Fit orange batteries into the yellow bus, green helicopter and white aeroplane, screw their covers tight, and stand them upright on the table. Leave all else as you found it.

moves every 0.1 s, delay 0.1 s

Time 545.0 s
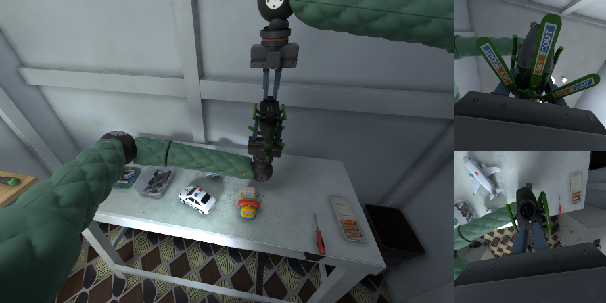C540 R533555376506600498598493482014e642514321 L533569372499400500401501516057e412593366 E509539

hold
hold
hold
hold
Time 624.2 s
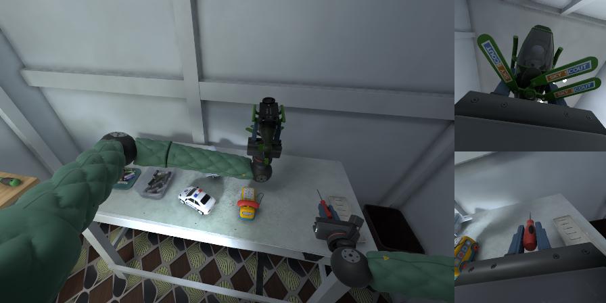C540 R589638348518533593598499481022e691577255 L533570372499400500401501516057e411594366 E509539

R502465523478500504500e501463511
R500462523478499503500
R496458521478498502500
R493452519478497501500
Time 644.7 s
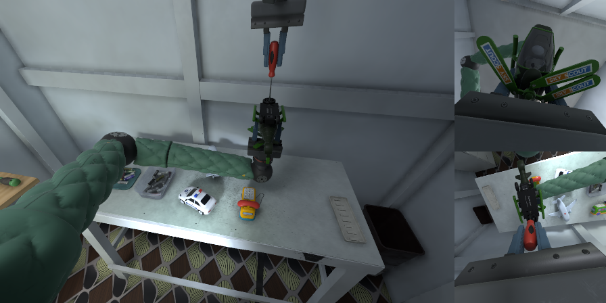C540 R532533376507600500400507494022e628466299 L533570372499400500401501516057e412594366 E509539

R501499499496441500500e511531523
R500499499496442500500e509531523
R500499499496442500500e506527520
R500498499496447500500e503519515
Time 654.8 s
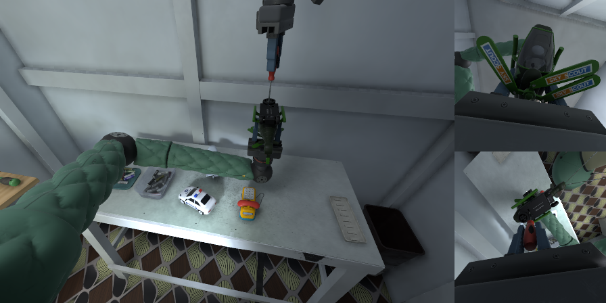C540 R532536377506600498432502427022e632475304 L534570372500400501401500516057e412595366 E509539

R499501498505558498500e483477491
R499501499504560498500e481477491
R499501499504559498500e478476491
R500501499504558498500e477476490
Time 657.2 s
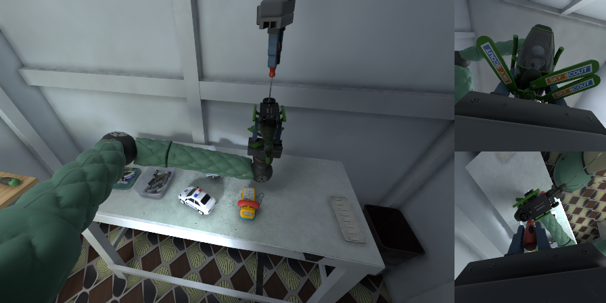C540 R532533377506600499474500404022e634481308 L533570372499400500401501516057e412594366 E509539

R499500500496443500500e502529520
R499500501496442501500e501526517
R499498500496441501500
R498498499496441501500e501527518
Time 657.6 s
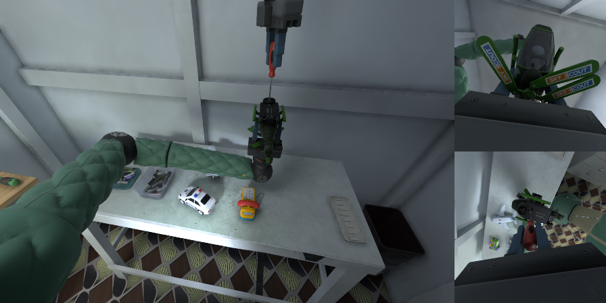C540 R532533378506600498557495418022e636492314 L533570372499400500401501516057e412594366 E509539

R498499499497442501500
R498498499497442501500e498525516
R498499499496442501500e497524515
R497498498496443501500
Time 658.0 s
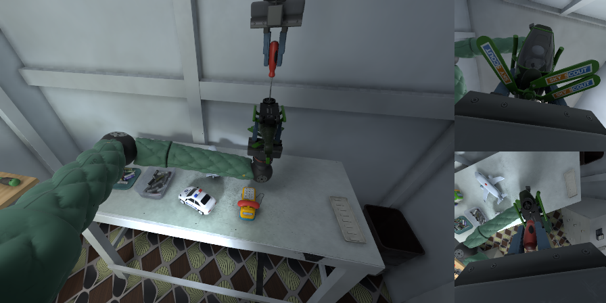C540 R532533378506600498599494490022e637500319 L533570372499400500401501516057e412594366 E509539

R498499498497444501500e496523515
R499499499498460500500e496512509
R499499498499478500500e497502503
R499498498499491500500
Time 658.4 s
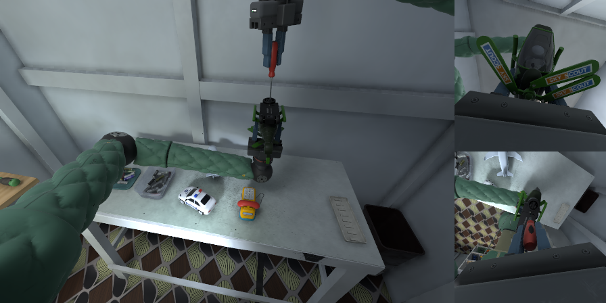C540 R531534378507600499588495548022e636505321 L533570371499400500401501516057e411594365 E509539

R499498498
hold
hold
hold
hold
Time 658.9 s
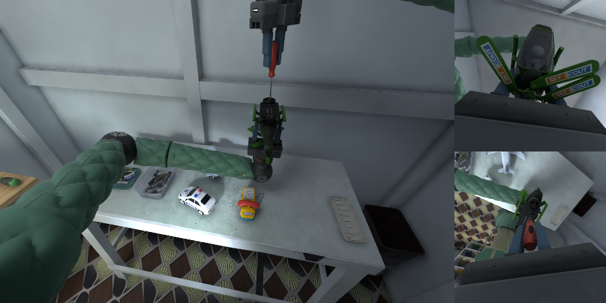C540 R531533378507600498587495550022e636504321 L533570372499400500401501516057e412594366 E509539

R499499499501503500500
R499501499501506500500
R500504499500507500500
R500507499501510500500e499503502
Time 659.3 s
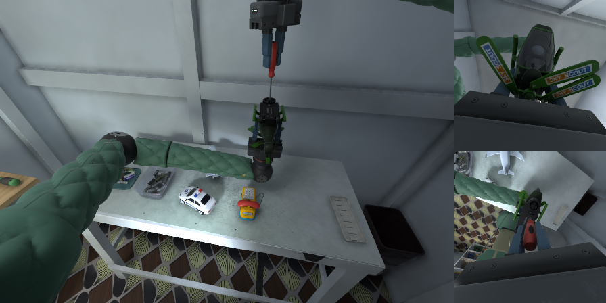C540 R531534378507600498589495545022e637505321 L533570372499400500401501516057e412594366 E509539

R501505499502528499500e499496499
R501502498503547499500e498489496
R501501498504557499500e498485494
R501502498504558499500e497485494
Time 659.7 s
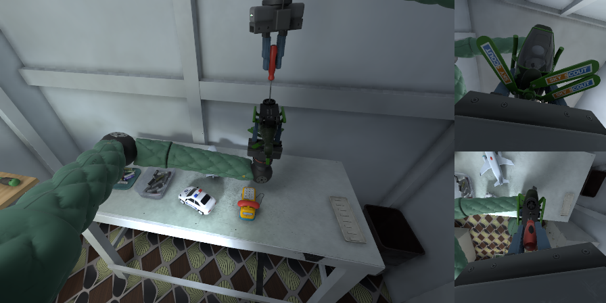C540 R532536378506600498600494497022e637499317 L533571371500400500401500516057e411595365 E509539

R501502498504559499500
R501502498504559499500e496484493
R501502497504558499500
R501502497504558499500e494482492
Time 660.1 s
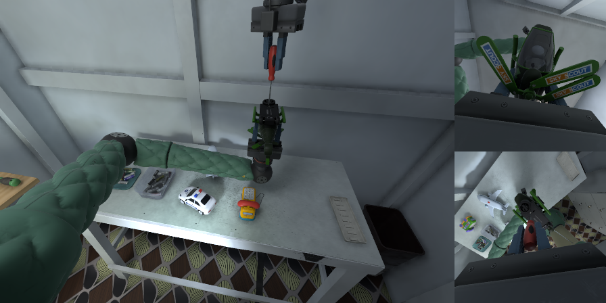C540 R532536378506600499562495422022e636490312 L533571372500400501401501516057e412595365 E509539

R500502497503559499500
R500501496503559499500e491481492
R499502496504560499500e489479491
R499502496504560499500e488479492
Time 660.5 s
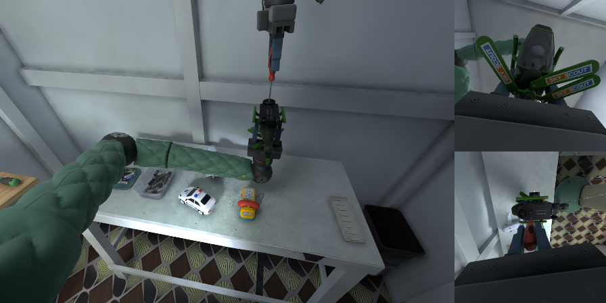C540 R533535377506600499480500402022e634479306 L533571372500400500401500516057e412595366 E509539

R498502497503558499500e486480493
R498502498503559499500
R498502498503559499500e483479493
R498502498504559499500e481476491
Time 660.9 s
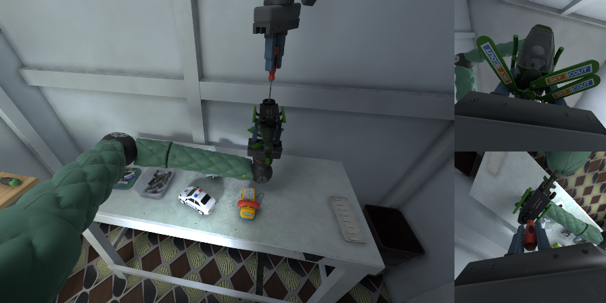C540 R532535377507600499412505452022e628468300 L533571372499400500401501516057e412595366 E509539

R498502497504559499500e479477491
R498502498504558499500e477479491
R498502499503558499500e474478491
R498502499503558499500e471477491
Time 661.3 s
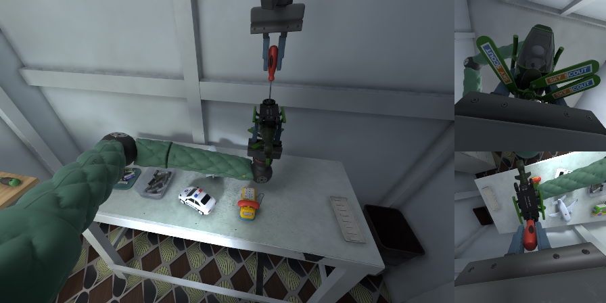C540 R531535377507600499407507536022e619456292 L534570372500400500401501516057e412595366 E509539

R499502499504559499500e469476491
R499501500504555499500
R499496499502534500500
R500493499501510500500e500507510
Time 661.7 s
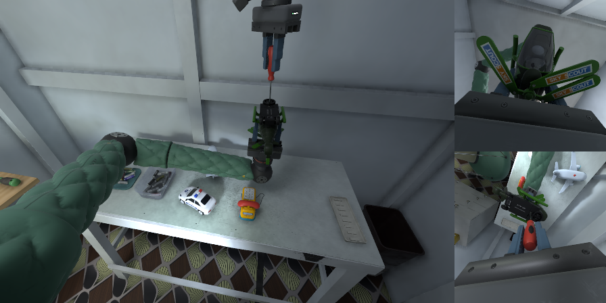C540 R531536377507600498462504592022e609447286 L534571372499400500401501516057e412595366 E509539

R501493498499485500500e518522520
R502496498497466500500e523529525
R503498498497456501500e522529524
R502498497497450501500e521530524
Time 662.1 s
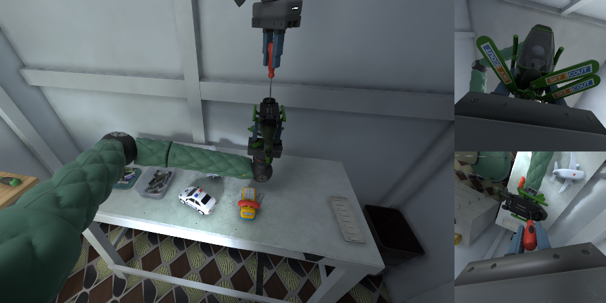C540 R531534377507600498436506577022e618455292 L534570372499400500401501516057e412594366 E509539

R501498496496444501500e520532525
R500498497496442501500e518533526
R501499499496442501500e516533526
R502499499496442501500e514532524
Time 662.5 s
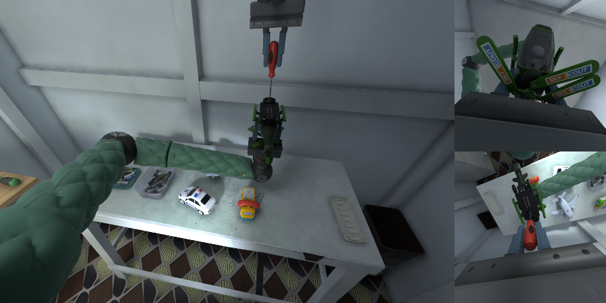C540 R532533376507600499400507505022e628467299 L533570372499400500401501516057e412594366 E509539

R501499499496443501500
R501499500497447500500e508529521
R500499500497450500500e503520516
R500498499496449501500e502517514
